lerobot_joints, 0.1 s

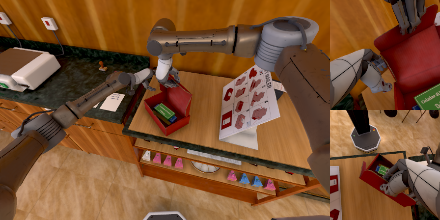R joints 87 32 -82 87 90 -85 -49, 672 -75 264, 31 -58 -75, -42 63 -66, 0, tips 17 42 133, 25 55 135, 6 55 135, -11 55 130. L joints 48 31 -47 77 91 -26 -29, 772 15 168, 22 -54 -82, -53 63 -56, 50, tips 13 -18 134, 23 -86 136, 6 -83 136, -11 -84 131. Torso joints 916. Base. Head -2 50. Camera 134 -1 722, 63 -3 -77, -4 -100 0
{"right_j1.pos": 87.1, "right_j2.pos": 31.6, "right_j3.pos": -82.0, "right_j4.pos": 87.2, "right_j5.pos": 90.5, "right_j6.pos": -85.3, "right_j7.pos": -48.7, "right_grip.pos": 0, "right_thumb_x.pos": 17.3, "right_thumb_y.pos": 42.5, "right_thumb_z.pos": 133.3, "right_index_x.pos": 25.1, "right_index_y.pos": 55.5, "right_index_z.pos": 134.8, "right_middle_x.pos": 5.7, "right_middle_y.pos": 55.2, "right_middle_z.pos": 135.1, "right_ring_x.pos": -10.5, "right_ring_y.pos": 54.8, "right_ring_z.pos": 129.8, "left_j1.pos": 48.0, "left_j2.pos": 30.6, "left_j3.pos": -46.7, "left_j4.pos": 77.1, "left_j5.pos": 90.7, "left_j6.pos": -25.8, "left_j7.pos": -29.4, "left_grip.pos": 48, "left_thumb_x.pos": 13.2, "left_thumb_y.pos": -18.3, "left_thumb_z.pos": 134.4, "left_index_x.pos": 23.4, "left_index_y.pos": -86.0, "left_index_z.pos": 135.6, "left_middle_x.pos": 6.4, "left_middle_y.pos": -83.4, "left_middle_z.pos": 135.6, "left_ring_x.pos": -11.2, "left_ring_y.pos": -84.0, "left_ring_z.pos": 131.0, "t1.pos": 916.2, "forward.pos": 0.0, "left.pos": 0.0, "turn_left.pos": 0.0, "pan.pos": -2.2, "tilt.pos": 50.3}

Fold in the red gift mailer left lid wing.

{"right_j1.pos": 87.1, "right_j2.pos": 31.5, "right_j3.pos": -82.0, "right_j4.pos": 86.8, "right_j5.pos": 90.4, "right_j6.pos": -85.2, "right_j7.pos": -48.6, "right_grip.pos": 0, "right_thumb_x.pos": 16.3, "right_thumb_y.pos": 81.5, "right_thumb_z.pos": 112.3, "right_index_x.pos": 19.8, "right_index_y.pos": 33.8, "right_index_z.pos": 123.3, "right_middle_x.pos": 5.3, "right_middle_y.pos": 44.8, "right_middle_z.pos": 130.1, "right_ring_x.pos": -10.5, "right_ring_y.pos": 47.8, "right_ring_z.pos": 125.8, "left_j1.pos": 45.1, "left_j2.pos": 29.1, "left_j3.pos": -42.7, "left_j4.pos": 77.6, "left_j5.pos": 96.4, "left_j6.pos": -26.2, "left_j7.pos": -39.2, "left_grip.pos": 46, "left_thumb_x.pos": 12.9, "left_thumb_y.pos": -18.4, "left_thumb_z.pos": 134.4, "left_index_x.pos": 25.2, "left_index_y.pos": -81.7, "left_index_z.pos": 135.5, "left_middle_x.pos": 6.4, "left_middle_y.pos": -83.3, "left_middle_z.pos": 135.3, "left_ring_x.pos": -11.2, "left_ring_y.pos": -84.0, "left_ring_z.pos": 131.0, "t1.pos": 916.3, "forward.pos": 0.0, "left.pos": 0.0, "turn_left.pos": 0.0, "pan.pos": -2.2, "tilt.pos": 50.3}
